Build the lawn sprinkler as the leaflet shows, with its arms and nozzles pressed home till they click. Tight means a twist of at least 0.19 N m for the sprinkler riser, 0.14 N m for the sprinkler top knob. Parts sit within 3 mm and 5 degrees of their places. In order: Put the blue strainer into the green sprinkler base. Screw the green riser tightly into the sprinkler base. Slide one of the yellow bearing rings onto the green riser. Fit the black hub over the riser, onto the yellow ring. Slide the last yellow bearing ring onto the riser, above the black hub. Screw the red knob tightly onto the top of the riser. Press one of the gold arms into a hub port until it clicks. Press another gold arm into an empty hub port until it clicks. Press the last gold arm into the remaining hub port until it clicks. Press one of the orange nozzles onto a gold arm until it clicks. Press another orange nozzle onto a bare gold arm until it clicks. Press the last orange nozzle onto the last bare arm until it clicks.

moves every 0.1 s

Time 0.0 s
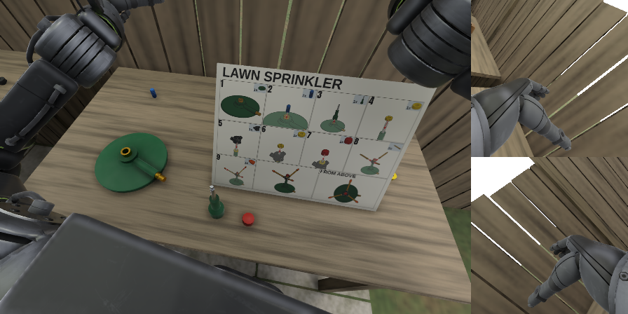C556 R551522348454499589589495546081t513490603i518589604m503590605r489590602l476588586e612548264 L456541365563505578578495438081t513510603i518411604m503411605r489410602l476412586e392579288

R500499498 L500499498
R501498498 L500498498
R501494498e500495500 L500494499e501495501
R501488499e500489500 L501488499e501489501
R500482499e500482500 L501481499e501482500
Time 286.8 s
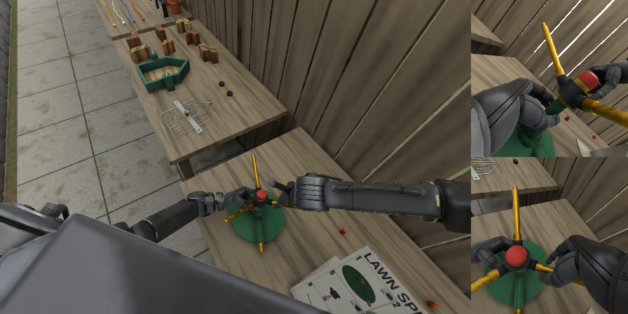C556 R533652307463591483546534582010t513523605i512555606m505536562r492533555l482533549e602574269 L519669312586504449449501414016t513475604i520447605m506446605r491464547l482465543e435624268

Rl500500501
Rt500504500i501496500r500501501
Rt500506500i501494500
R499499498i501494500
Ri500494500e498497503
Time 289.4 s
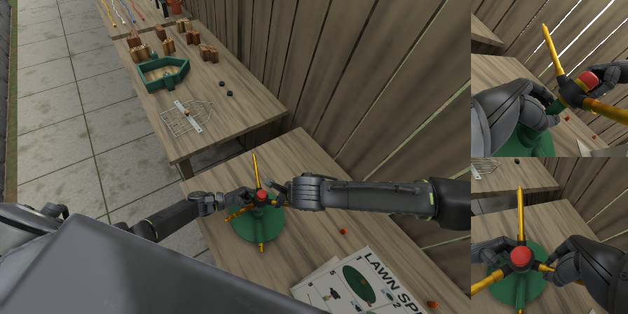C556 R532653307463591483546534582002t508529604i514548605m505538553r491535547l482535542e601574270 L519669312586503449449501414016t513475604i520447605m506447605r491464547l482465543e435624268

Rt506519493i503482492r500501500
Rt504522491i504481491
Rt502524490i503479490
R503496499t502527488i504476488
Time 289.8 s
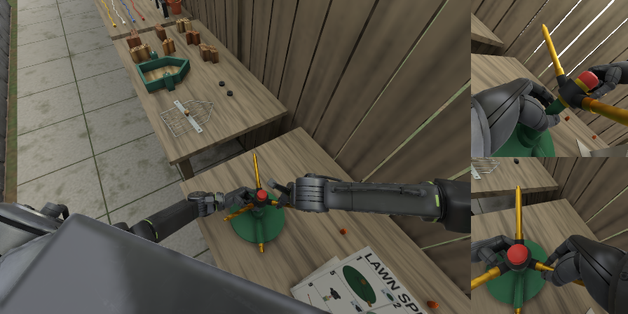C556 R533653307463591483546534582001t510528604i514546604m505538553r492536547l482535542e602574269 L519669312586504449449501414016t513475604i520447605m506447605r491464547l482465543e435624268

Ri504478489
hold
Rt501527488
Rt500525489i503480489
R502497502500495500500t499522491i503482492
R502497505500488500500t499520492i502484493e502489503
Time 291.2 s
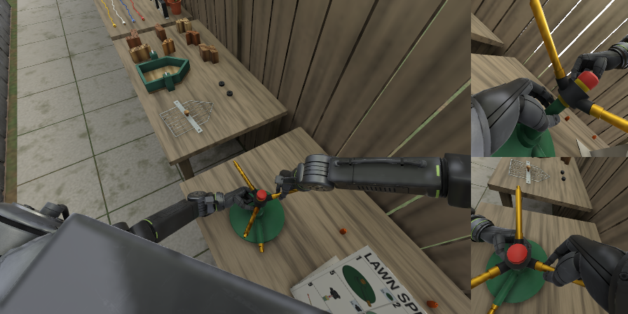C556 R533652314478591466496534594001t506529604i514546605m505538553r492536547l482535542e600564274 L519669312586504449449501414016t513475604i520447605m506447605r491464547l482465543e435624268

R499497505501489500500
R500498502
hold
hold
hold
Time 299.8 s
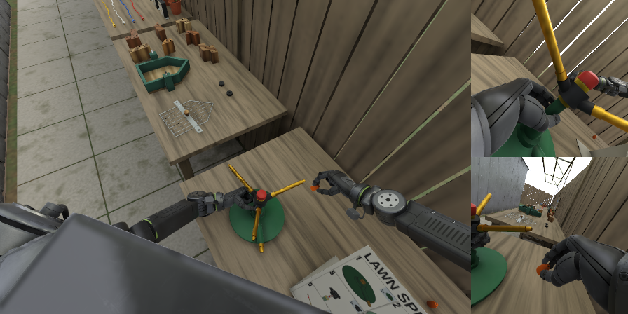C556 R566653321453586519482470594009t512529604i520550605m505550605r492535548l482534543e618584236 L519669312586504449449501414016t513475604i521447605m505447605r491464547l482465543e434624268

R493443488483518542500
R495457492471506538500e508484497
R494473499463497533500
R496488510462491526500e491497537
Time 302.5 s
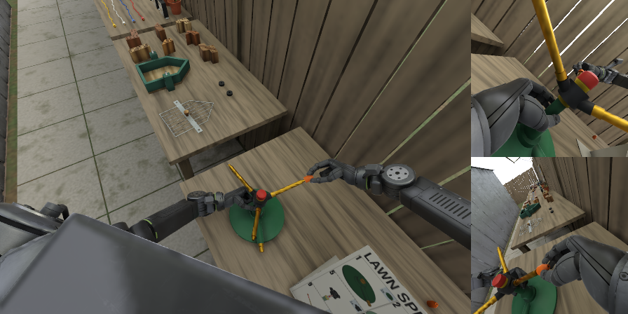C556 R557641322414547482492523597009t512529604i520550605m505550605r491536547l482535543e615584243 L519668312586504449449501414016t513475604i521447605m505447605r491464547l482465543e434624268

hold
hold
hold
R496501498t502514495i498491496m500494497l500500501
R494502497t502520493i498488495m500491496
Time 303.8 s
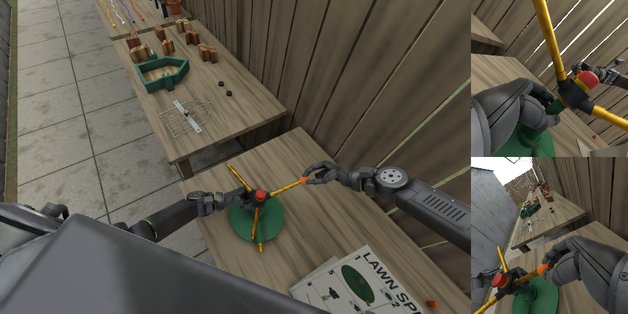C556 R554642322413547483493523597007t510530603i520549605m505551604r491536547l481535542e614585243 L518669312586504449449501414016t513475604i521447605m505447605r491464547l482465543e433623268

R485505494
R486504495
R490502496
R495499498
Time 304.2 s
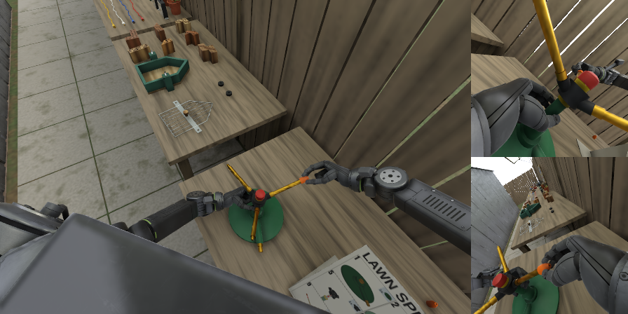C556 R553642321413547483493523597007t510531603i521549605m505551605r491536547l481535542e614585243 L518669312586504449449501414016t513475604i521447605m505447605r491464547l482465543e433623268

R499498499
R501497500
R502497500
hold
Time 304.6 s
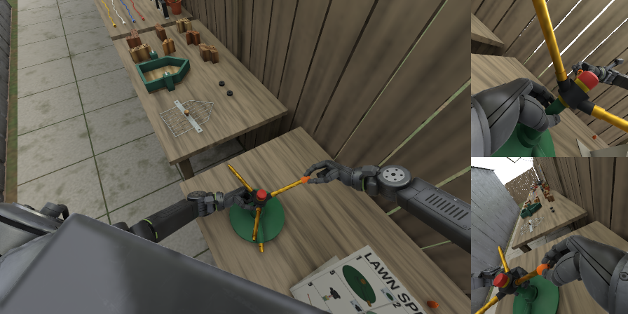C556 R555641322414547482492523597006t510531603i521549605m505551605r491536547l481535542e615585242 L519668312586504449449501414016t513475604i521447605m505447605r491464547l482465543e434624268

Rt504516494i498491496m500491495
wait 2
Lt501482494i498512496m500509496
Rt502510497i498495499m500494498
Rt501503499i499498499m500498499
R501499499499501499500t500499500i500501500m500501500
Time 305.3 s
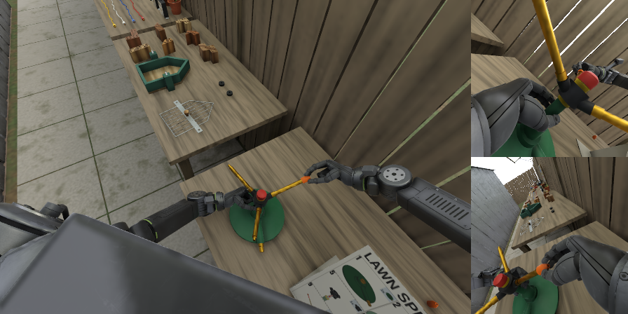C556 R556641322414547482492523597008t511530604i521550605m506551605r491536547l481535542e615585242 L519668312586504449449501414016t513475604i521447605m506447605r491464547l482465543e434624268

R506496500t500499500m500501500
R511491502501499499500t500498500i500502500m500502500
R509483504506494497500t500496500i500504500m500504500r500500501l500500501
R500477504512487493500t501490501i500509500m500509500l501499503
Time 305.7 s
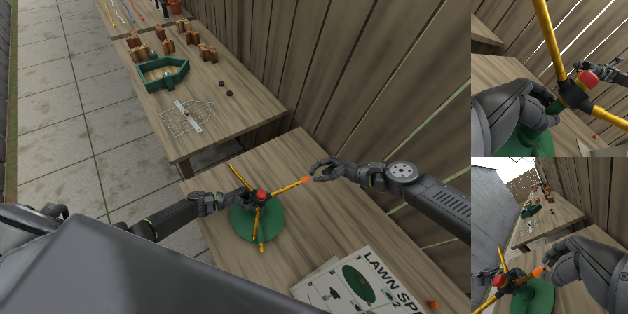C556 R559638323415550480489521597014t511527604i521553605m506554605r491536548l481535543e616583242 L519668312586504449449501414016t513475604i521447605m506447605r491464547l482465543e434624268

R478476502519479487500i499508500m500507500r500498505l501497503e499488514
R456480500525473482500t502493500i499506500r500499503l501499503e495488523
R436489497528470480500t501497500r501498504e489490531
R424496495529469479500t501498500r500499503l500500502
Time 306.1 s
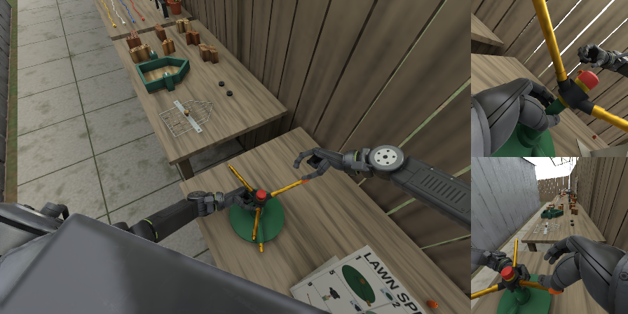C556 R544633323436572474461498592028t512519604i520560605m506560605r492534552l482533546e615579249 L519669312586504449449501414016t513475604i521447605m506447605r491464547l482465543e434624268

R419501493529469479500r500499503
R417503493529469480500
R417504492529468480500r500500502l500500501e461486553 Lt503482494
R418505491529469480500l501500501
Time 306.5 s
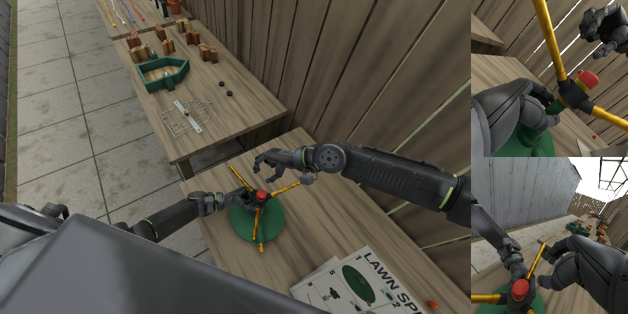C556 R517636321465592484427483566029t513518604i520560605m506560605r492533555l482533548e605577265 L519669312586504449449500414016t513475604i521447605m506447605r491464547l482465543e434624268

R425508492527471481500r500501501l501500501
R435514494525474483500l501500501
R456524499519481487500l500500502
R476531504513487491500
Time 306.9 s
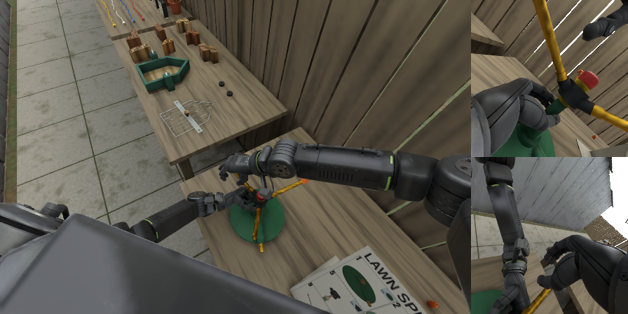C556 R497642320485599503409485538029t513518604i520560605m506560605r492534555l482533550e588575279 L519669312586503449449501414016t513475604i521447605m506446605r491464547l482465543e435624268

R496529513506492493500l500500501
R509521522501495493500
R519511528498496490500
R525505529495495487500
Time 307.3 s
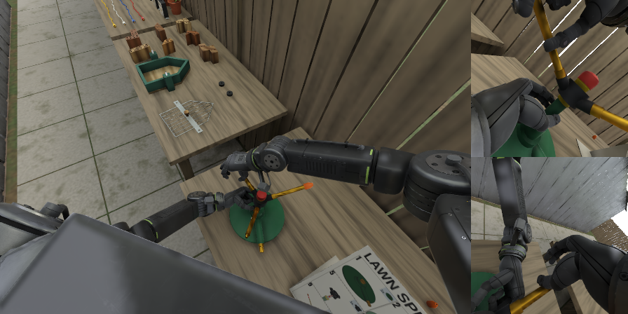C556 R501650328495600504405494531029t513518604i520560605m506560605r492534555l482533550e581576282 L519669312586504449449501414016t513475604i521447605m506447605r491464547l482465543e435624268

R529501525494495485500
R532500521493495485500
R536500515494495486500
R538500509494495486500e497490504
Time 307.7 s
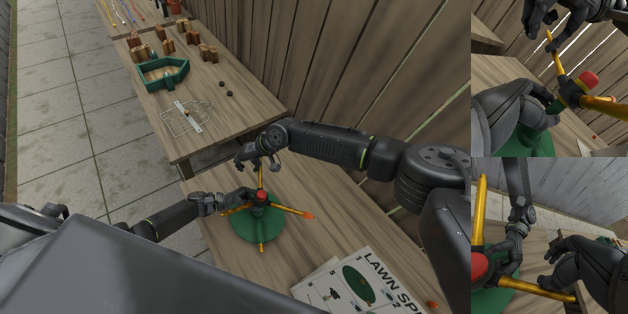C556 R513650335512599496404513524029t513518604i520560605m506560605r492534555l482533550e577574284 L519669312586504449449501414016t513475604i521447605m506447605r491464547l482465543e435624268

R540500501494496487500e502488504
R540501495494496487500
R538501488494496487500
R536501483495496487500
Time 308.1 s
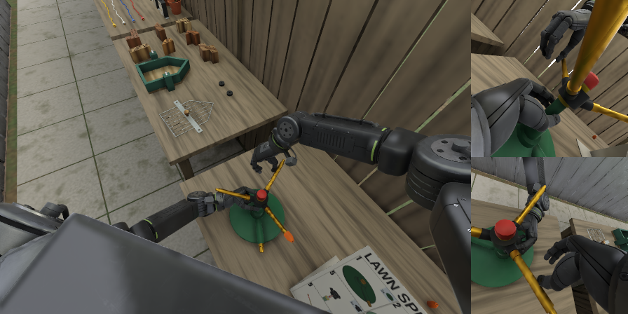C556 R527650333528596490406529518029t513518604i520560605m506560605r492534555l482533550e579570285 L519669312586504449449501414016t513475604i521447605m506447605r491464547l482465543e434624267

R532501476495496487500
R529501472495496487500
R523501470494496488500
R517501472495497490500
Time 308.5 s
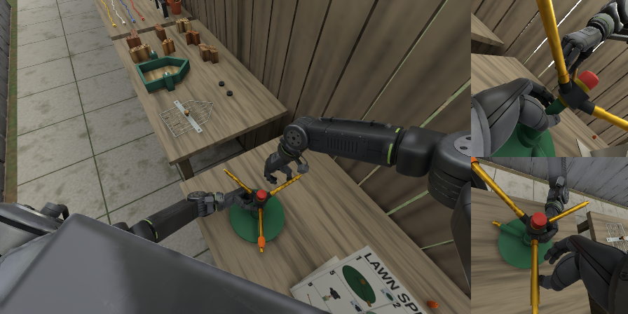C556 R537651324542590486411544511029t513518604i520560605m506560605r492534555l482533550e584566284 L519669312586504449449501414016t513475604i521447605m506447605r491464547l482465543e434624268

R509500481497498494500
R504500490498499497500
hold
hold
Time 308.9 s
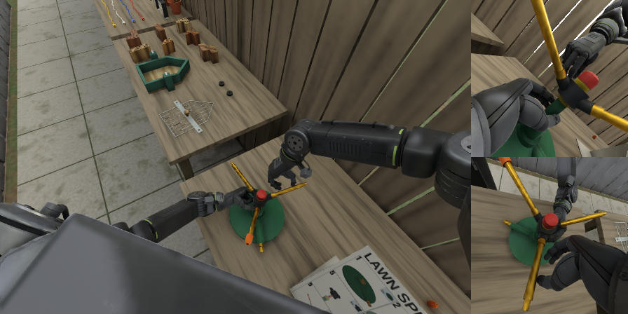C556 R539651321546588485412547509029t513518604i520560605m506560605r492534555l482533550e586565283 L519669312586504449449501414016t513475604i521447605m506447605r491464547l482465543e434624268

hold
R496491504e496494503
R494483511501501501500e494491505
R493477520504506505500e499490502
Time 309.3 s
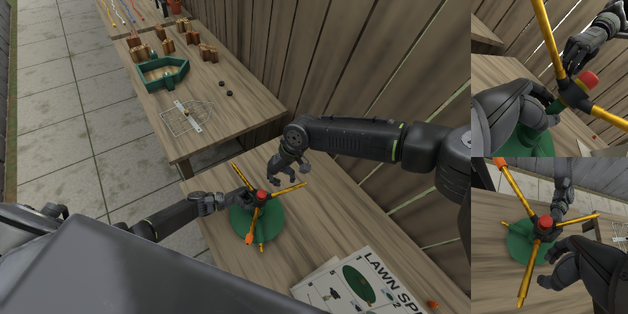C556 R538647324545588485412547510029t513518604i520560605m506560605r492534555l482533550e585563284 L519668312586504449449501414016t513475604i521447605m506447605r491464547l482465543e434624268

R496478527508514511500
R509486532513526518500
R525498533516535522500
R546511524515543522500e546515465
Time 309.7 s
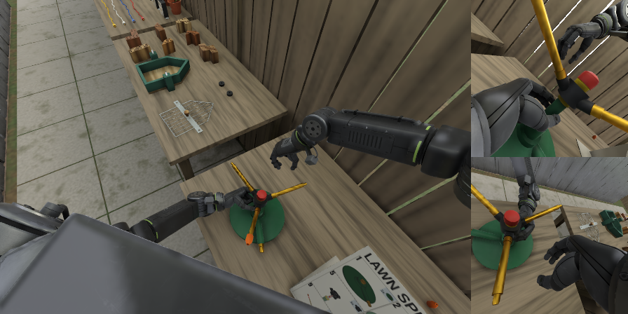C556 R541644335521597488413524543029t513518604i520560605m506560605r492534555l482533550e592564280 L519669312586504449449501414016t513475604i521447605m506447605r491464547l482465543e435624268

R562520511512547520500e548513459
R572521494508549518500
R575517480505549517500
R573508467502548518500
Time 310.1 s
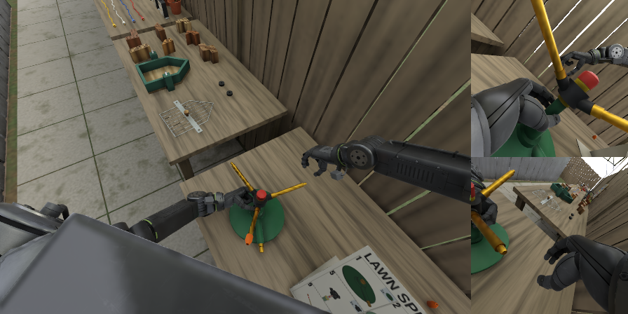C556 R565651333494600493449503586029t513518604i520560605m506560605r492534555l482533550e608567265 L519669312586504449449501414016t513475604i521447605m506447605r491464547l482465543e434624267

R570500458500548520500
R567495453498548519500
R565494452495549516500
R566500456491549510500
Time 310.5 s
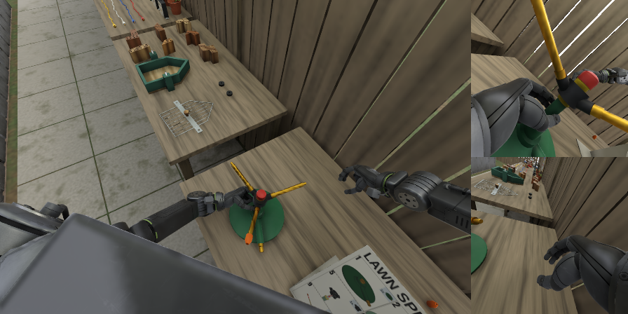C556 R588650319470596501505501600029t513518604i520560605m506560605r492534555l482533550e622569239 L519669312586504449449501414016t513475604i521447605m506447605r491464547l482465543e434624268

R567507460488549504500
R567516465485549499500
R565523467482549495500e501504487
R562530466481549494500e498507499
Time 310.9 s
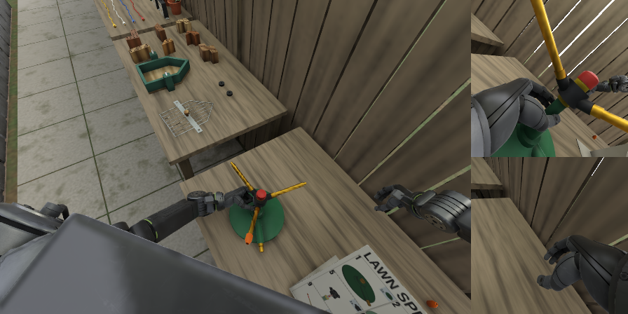C556 R612656306471596501559517579029t513518604i520560605m506560605r492534555l482533550e625570225 L519669312586504449449501414016t513475604i521447605m506447605r491464547l482465543e434624268

R557535462481550493500e496511505
R549537454483551495500e496512504
R540537446485551496500
R531534437487551497500
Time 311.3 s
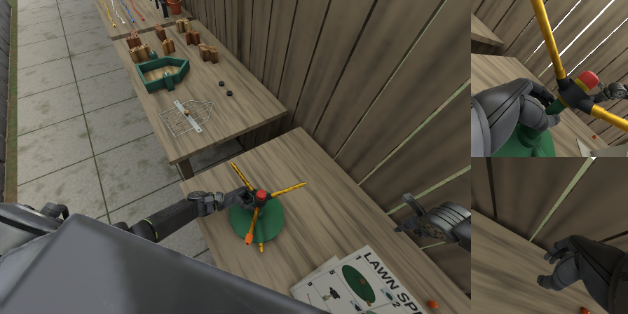C556 R629668290475597498593524526029t513518604i520560605m506560605r492534555l482533550e624574224 L519669312586504449449501414016t513475604i521447605m506447605r491464547l482465543e434624268

R524530431489550497500
R519524426491550495500
R517518425493548492500
R517510426494546489500
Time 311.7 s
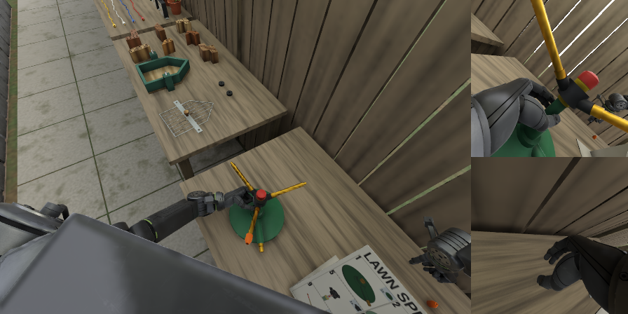C556 R637677265482598502593518467029t513518604i520560605m506560605r492534555l482533550e624576219 L519669312586504449449501414016t513475604i521447605m506447605r491464547l482465543e434624268

R516504431494541486500
R513499444494532487500
R509497460495522489500
R504497476497513493500
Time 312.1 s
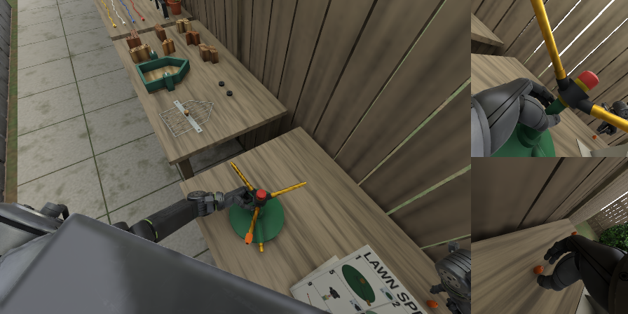C556 R643677247497600501576503435029t513518604i520560605m506560605r492534555l482533550e624575213 L519669312586504449449501414016t513475604i521447605m506447605r491464547l482465543e434624268

R501498487498507496500
hold
R499499497499502499500
Re500499504
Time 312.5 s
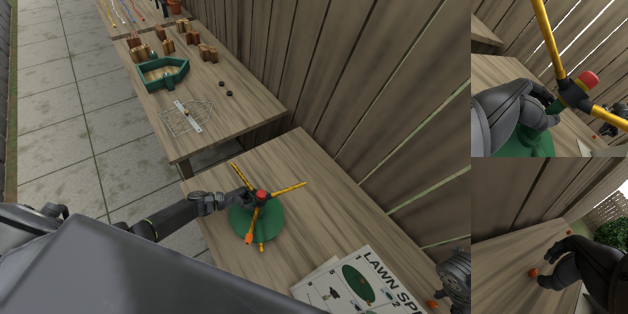C556 R644677245500600500573500432029t513518604i520560605m506560605r492534555l482533550e624576212 L519669312586504449449501414016t513475604i521447605m506447605r491464547l482465543e434624268

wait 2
R498499500
hold
R498500500
R499507499
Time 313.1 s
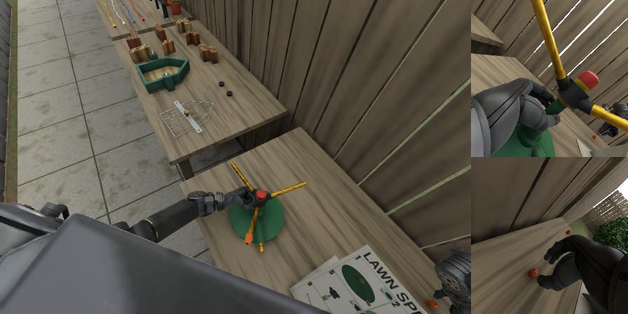C556 R644677245500600500573500432029t513518604i520560605m506560605r492534555l482533550e624576213 L519669312586504449449501414016t513475604i521447605m506447605r491464547l482465543e434624268

R500516498
R500522497
R500522498501499499500t500503500i500498500m500497500
R499519499t500505500i500495500m500495500
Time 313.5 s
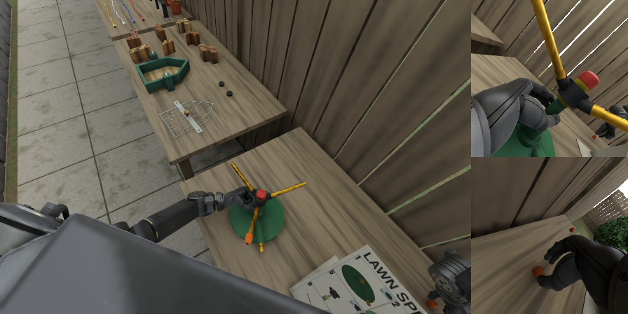C556 R644684244500600500573500432029t513519604i520560605m506560605r492534555l482533550e622580216 L519669312586504449449501414016t513475604i521447605m506447605r491464547l482465543e434624268

R499515499m500495500
Rt500504500i500495500m500495500
R499503499500499500500t500504500i500495500m500495500
R499500500500500500500i500495500m500495500
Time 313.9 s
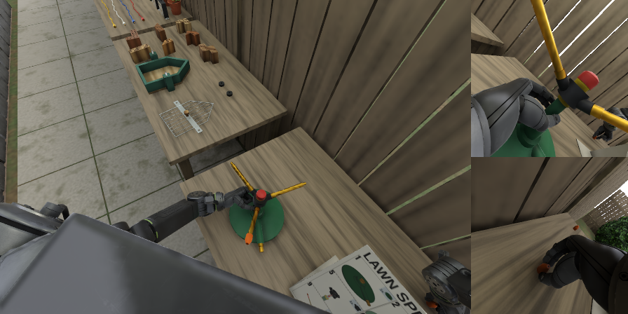C556 R644688244500600500574500433017t513524604i520554605m506553605r492534555l482533550e621583217 L519669312586504449449501414016t513475604i521447605m506447605r491464547l482465543e434624268

Rt500504500i500495500m500495500
Rt500504500i500495500m500495500
Rt500499500i500495500m499500500
Rt500504499i499498499m499498499
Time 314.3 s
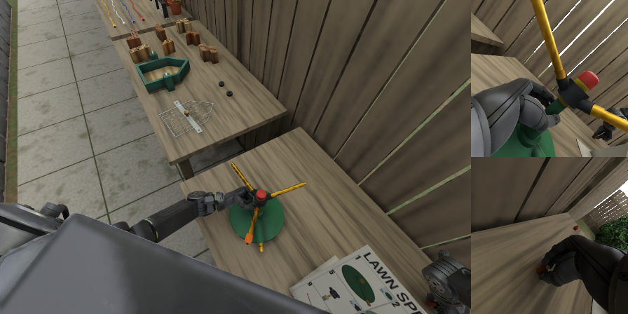C556 R644688245500600500574500432012t513525605i520549606m506550606r492534555l482533550e621583217 L519669312586504449449501414016t513475604i521447605m506447605r491464547l482465543e435624268

Rt500509497i499498498m500496498r500500498l500500498
Rt501512497l501500498
R499498499t501508498m500497499r500500497
R498491499i499496499m500496498l501500498
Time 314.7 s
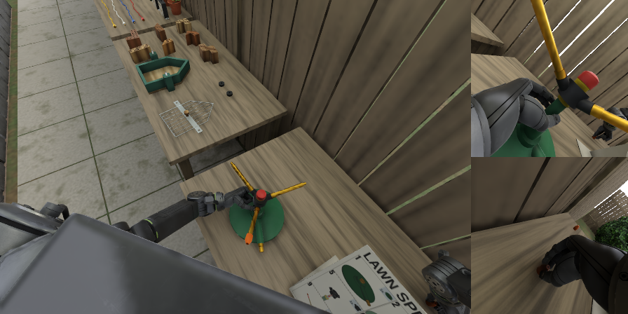C556 R644688245500600500574500432010t513527604i520550605m506550605r492534553l483533548e621583217 L519669312586504449449501414016t513475604i521447605m506447605r491464547l482465543e434624268

R496482502501498501500r500500498
R486476511505492504500t500507498r500500498l500500498
R475475521509484508500
R462473533514475512500t500509497r500500498l500500498
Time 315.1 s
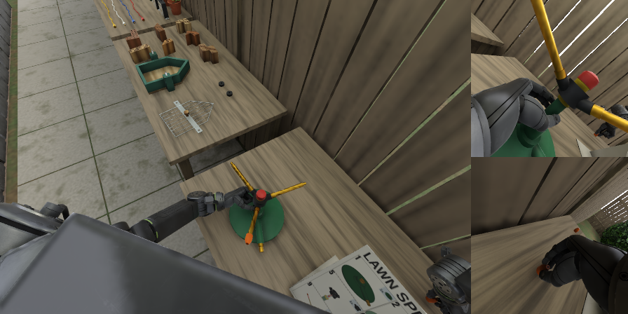C556 R640681248496600505579507439010t513527604i520549605m506549605r492534551l482533546e623578213 L519669312586504449449501414016t513475604i521447605m506447605r491464547l482465543e434624268

R454471541517469514500t500510497m499495498r500500498
R449470547519465516500i499495499r500500498l500501498
R447470549520464517500r500501498 Lt504481493i497513495
R447470549520464518500e504484495
